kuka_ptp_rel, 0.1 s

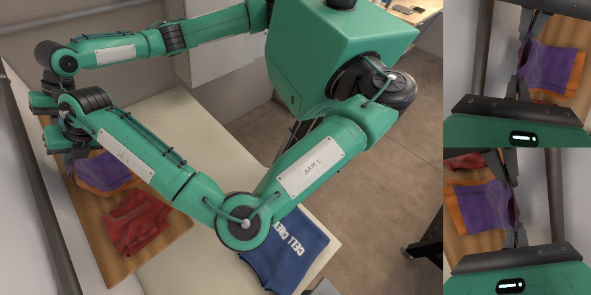R joints 75 8 -56 57 63 -73 -75, 831 7 1299, 38 39 -84, 80 31 51, 4. L joints 74 22 -64 80 47 -80 -23, 798 96 1303, 57 -8 -82, -79 -31 -52, 5. Torso joints 915. Base. Camera 532 481 1776, -22 -54 -81, -95 30 5

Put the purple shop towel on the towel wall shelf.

R: PTP_REL {A1 -0.61, A2 0.27, A3 -0.27, A4 0.68, A5 -0.58, A6 0.81, A7 0.18}
R: GRIP(4.8)
L: PTP_REL {A1 0.02, A2 0.41, A3 -0.94, A4 0.08, A5 0.29, A6 0.83, A7 0.40}
L: GRIP(5.1)
SET_torso({t1 -0.9})
